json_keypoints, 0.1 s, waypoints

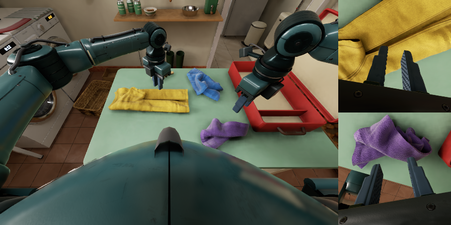R 356 -232 181, 0 1 -100, 54 -84 -1, 37. L 536 50 104, 1 2 -100, -69 -73 -2, 21. Base. Head 0 54. Camera 102 0 496, 58 0 -81, 0 -100 0
{"right": {"points": [355.5, -233.3, 301.2, 340.8, -208.0, 181.4, 371.5, -256.0, 181.0]}, "left": {"points": [535.0, 48.2, 223.9, 521.7, 35.2, 103.5, 549.9, 65.1, 104.2]}, "base": [0.0, 0.0, 0.000], "head": [0.001, 0.949]}

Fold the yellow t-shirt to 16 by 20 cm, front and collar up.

{"right": {"points": [336.4, -238.2, 301.2, 324.8, -211.4, 181.4, 349.4, -262.7, 181.0]}, "left": {"points": [529.4, 22.1, 222.9, 517.6, 5.9, 102.5, 542.1, 42.5, 103.3]}, "head": [0.004, 0.949]}
